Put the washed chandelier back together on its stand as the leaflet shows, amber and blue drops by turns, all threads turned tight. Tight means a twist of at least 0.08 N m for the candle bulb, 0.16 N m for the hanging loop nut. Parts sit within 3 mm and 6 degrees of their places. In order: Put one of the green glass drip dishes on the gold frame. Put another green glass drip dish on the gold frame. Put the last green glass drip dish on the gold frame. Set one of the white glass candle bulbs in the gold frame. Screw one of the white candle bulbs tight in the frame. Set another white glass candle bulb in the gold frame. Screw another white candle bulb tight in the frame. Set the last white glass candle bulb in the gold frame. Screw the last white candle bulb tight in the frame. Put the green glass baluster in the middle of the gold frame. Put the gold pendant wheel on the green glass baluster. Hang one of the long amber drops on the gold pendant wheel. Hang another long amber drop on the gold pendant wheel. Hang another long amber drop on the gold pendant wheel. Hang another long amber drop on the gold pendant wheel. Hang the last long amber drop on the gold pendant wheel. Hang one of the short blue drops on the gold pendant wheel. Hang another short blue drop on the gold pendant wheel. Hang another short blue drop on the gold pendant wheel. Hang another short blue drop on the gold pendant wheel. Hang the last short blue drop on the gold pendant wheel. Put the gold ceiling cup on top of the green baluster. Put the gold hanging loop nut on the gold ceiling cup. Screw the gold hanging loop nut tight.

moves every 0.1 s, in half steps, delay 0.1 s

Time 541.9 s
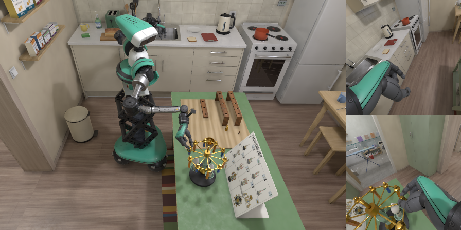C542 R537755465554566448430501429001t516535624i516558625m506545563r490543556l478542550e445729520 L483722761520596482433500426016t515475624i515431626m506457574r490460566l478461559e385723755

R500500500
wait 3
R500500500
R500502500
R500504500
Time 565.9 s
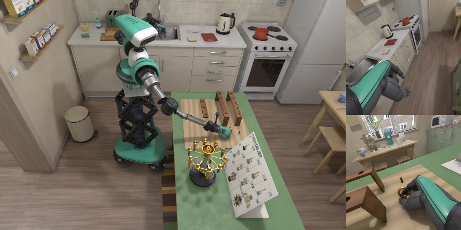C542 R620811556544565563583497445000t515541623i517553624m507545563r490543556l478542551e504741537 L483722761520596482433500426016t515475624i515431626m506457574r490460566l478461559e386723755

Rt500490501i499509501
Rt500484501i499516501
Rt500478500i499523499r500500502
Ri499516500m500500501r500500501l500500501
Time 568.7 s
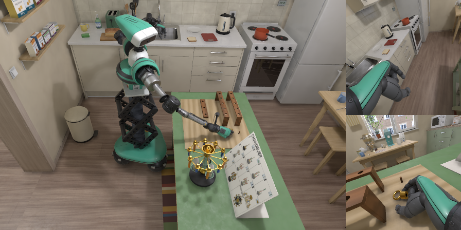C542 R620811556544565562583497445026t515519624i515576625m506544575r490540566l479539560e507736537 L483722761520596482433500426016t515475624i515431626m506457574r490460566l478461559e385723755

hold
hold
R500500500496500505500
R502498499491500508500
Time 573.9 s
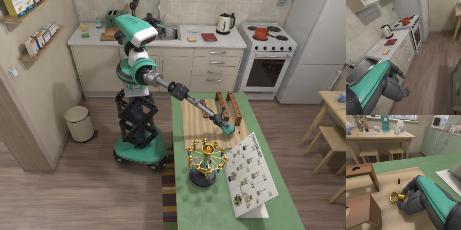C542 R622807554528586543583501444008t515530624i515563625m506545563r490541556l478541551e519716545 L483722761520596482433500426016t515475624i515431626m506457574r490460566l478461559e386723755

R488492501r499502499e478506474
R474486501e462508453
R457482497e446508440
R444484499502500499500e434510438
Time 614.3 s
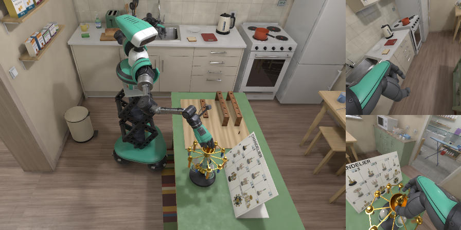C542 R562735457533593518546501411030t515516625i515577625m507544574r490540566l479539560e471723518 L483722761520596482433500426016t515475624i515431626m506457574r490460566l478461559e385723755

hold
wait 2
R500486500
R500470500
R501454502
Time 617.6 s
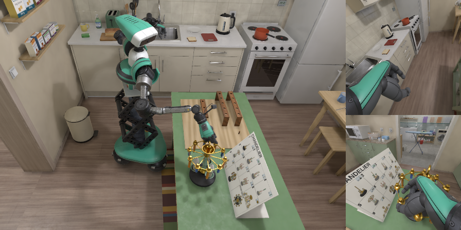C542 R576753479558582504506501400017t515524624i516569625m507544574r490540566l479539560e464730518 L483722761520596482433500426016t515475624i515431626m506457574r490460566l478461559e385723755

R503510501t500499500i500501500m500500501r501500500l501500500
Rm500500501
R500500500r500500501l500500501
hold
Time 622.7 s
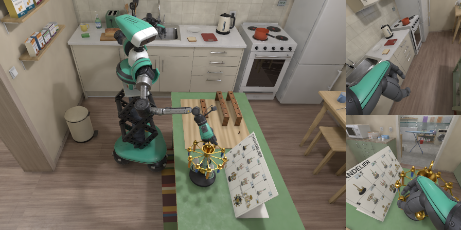C542 R577755479558582504506501400012t515529624i515567625m507544565r490542558l478541553e464730518 L483722761520596482433500426016t515475624i515431626m506457574r490460566l478461559e385723755

Rt500497500m500500505l500499503
Rr500500504
Rm500500502r500500502l500500502
Rm500500502r500500502
Rr500500502
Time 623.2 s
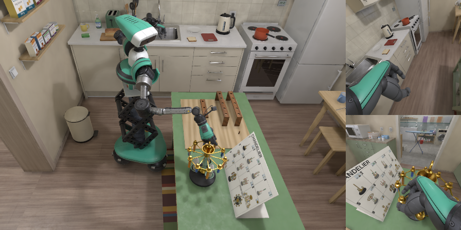C542 R577755479558582504506501400015t515526624i515569625m507543571r490541564l478540557e464730518 L483722761520596482433500426016t515475624i515431626m506457574r490460566l478461559e385723755

R498494501m500500502r500500502l500500502
R496486501m500500502
R493478500e498506501
R492476498m499500502l501499501
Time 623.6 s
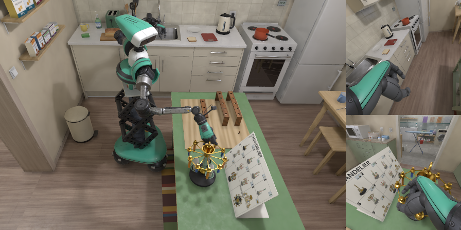C542 R576753479558582504506501400015t515526624i515569625m507543573r490541566l478540559e463731518 L483722761520596482433500426016t515475624i515431626m506457574r490460566l478461559e385723755

R494482499
R497490499
hold
hold
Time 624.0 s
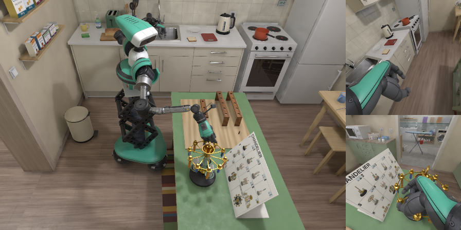C542 R575751479558582504506501400015t515526624i515569625m506543574r490540566l479539560e463731518 L483722761520596482433500426016t515475624i515431626m506457574r490460566l478461559e385723755

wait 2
R496488501
R489476502
R477468513499494503500
R466470528499484506500
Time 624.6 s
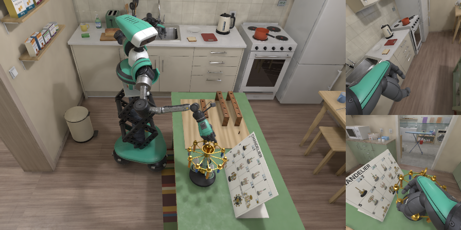C542 R573747480557582505507501400015t515526624i515569625m506543574r490540566l479539560e462731518 L483722761520596482433500426016t515475624i515431626m506457574r490460566l478461559e385723755

R455468547500476507500
R449468563498470508500e455522508
R452468576498466511500e462520508
R458468581498464511500e471514507
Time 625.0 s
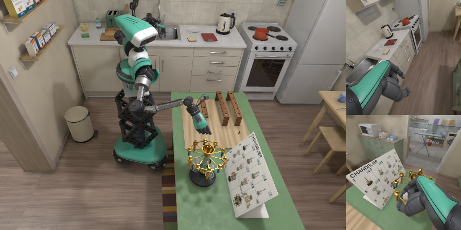C542 R563741492551585514526500403015t515526624i515569625m506543574r490540566l479539560e453735520 L483722761520596482433500426016t515475624i515431626m506457574r490460566l478461559e385723755

R465470584498462511500e477508506
R470472585496462512500e485502503
R476474586496462512500e496500501
R481474587495462511500e502498499
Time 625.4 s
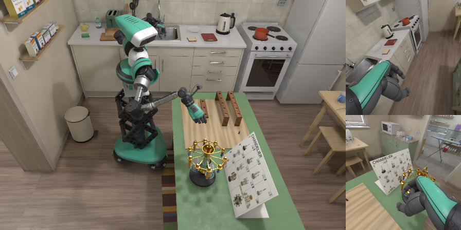C542 R556735509539589522549500413015t515526624i515569625m506543574r490540566l479539560e450736520 L483722761520596482433500426016t515475624i515431626m506457574r490460566l478461559e385723755

R485474589496460508500e506496498
R491476590496460508500e512492497
R492478589496462508500e518490495
R494476591496462508500e524486493
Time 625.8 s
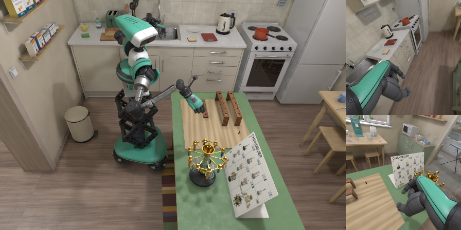C542 R553731525529592527568500427015t515526624i515569625m506543574r490540566l479539560e451735520 L483722761520596482433500426016t515475624i515431626m506457574r490460566l478461559e385723755

R496480594493462507500e529484493
R499478595494462506500e534486494
R501478595493462504500
R500478597493462504500
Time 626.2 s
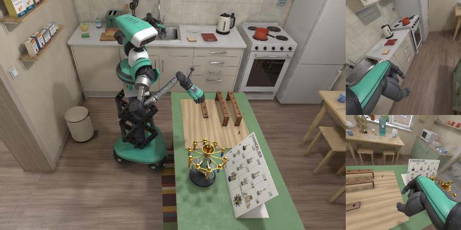C542 R552726547517594529586500450015t515526624i515569625m506543574r490540566l479539560e458731519 L483722761520596482433500426016t515475624i515431626m506457574r490460566l478461559e385722755

R498482598493464504500
R496480594495466503500
R491482580497472502500e537482497
R483486562497478502500e529490500
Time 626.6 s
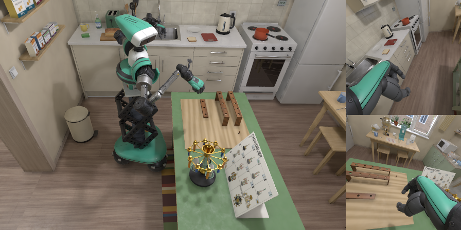C542 R550722565508596527596500471015t515526624i515569625m506543574r490540566l479539560e466726518 L483722761520596482433500426016t515475624i515431626m506457574r490460566l478461559e385722755

R478492536498484501500
R476496514498488501500
R483500499500494500500
R493500500
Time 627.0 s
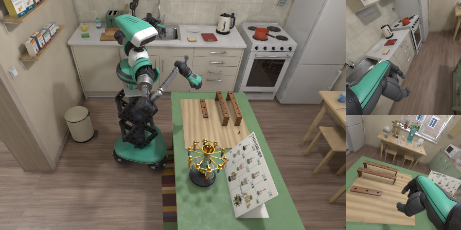C542 R546722570505597526598501480015t515526624i515569625m506543574r490540566l479539560e467726518 L483722761520596482433500426016t515475624i515431626m506457574r490460566l478461559e385723755

hold
hold
hold
hold
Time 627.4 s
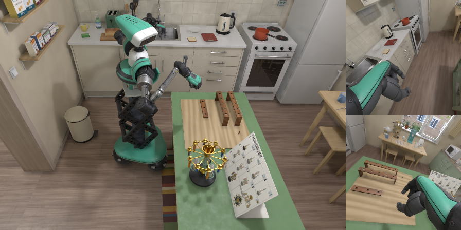C542 R546722570505596526598501480015t515526624i515569625m506543574r490540566l479539560e467726518 L483722761520596482433500426016t515475624i515431626m506457574r490460566l478461559e385723755

R499498498
hold
hold
hold
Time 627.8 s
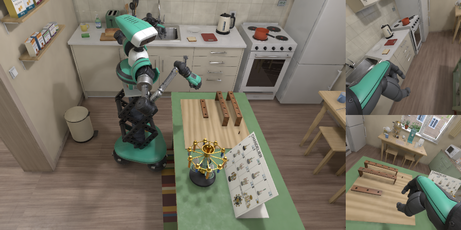C542 R546721570505596526598501480015t515526624i515569625m506543574r490540566l479539560e467726518 L483722761520596482433500426016t515475624i515431626m506457574r490460566l478461559e385723755

hold
hold
hold
hold
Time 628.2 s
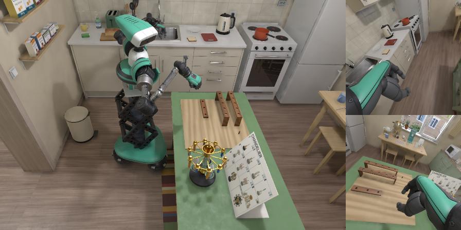C542 R546721570505596526598501480015t515526624i515569625m506543574r490540566l479539560e467726518 L483722761520596482433500426016t515475624i515431626m506457574r490460566l478461559e385723755

done
